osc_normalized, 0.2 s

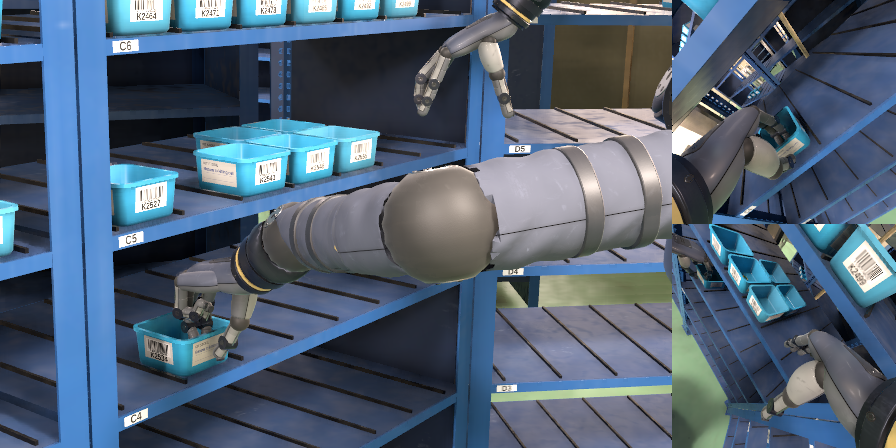R 369 -351 1055, 0 0 -100, 100 0 0, 96, tips 15 -12 123, 21 106 124, 4 106 125, -13 107 122, -28 104 102. L 648 2 818, 25 -14 -96, -77 58 -28, 21, tips 15 -29 124, 23 -65 125, 6 -66 125, -10 -40 64, -21 -39 56. Camera 341 1218 1263, 13 -96 -24, -99 -13 2

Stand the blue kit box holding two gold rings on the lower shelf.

[0.000, 0.000, 0.000, 0.000, 0.000, 0.000, -1.00, 0.000, 0.000, 0.000, 0.000, 0.000, 0.000, 0.000, 0.000, 0.000, 0.000, 0.000, 0.000, 0.000, 0.000, 0.000, -0.008, 0.008, 0.073, -0.021, -0.022, 0.000, 0.54, 0.000, 0.000, 0.000, 0.000, 0.000, 0.000, 0.000, 0.000, 0.000, 0.000, 0.000, 0.000, -0.003, 0.002, 0.008]
